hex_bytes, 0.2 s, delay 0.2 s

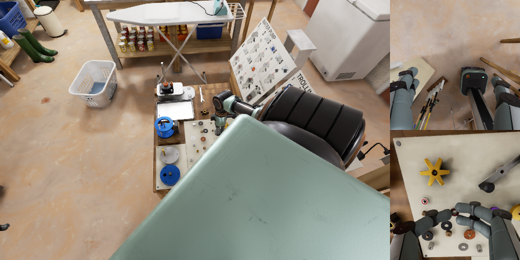R 121 811 527, 0 100 0, 12 0 -99, 5, tips 0 -14 130, 12 8 131, -12 8 131. L -598 588 -7, 0 100 0, 64 0 77, 126, tips 0 75 145, 12 -74 147, -12 -74 147. Base. Head -50 57. Camera 1674, 0 84 54, 100 0 0

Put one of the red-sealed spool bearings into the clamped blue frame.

6187B26737ED7FE7A9FED800800800800800800800800800800800800800800800000800800800800800800800800800800800800800800
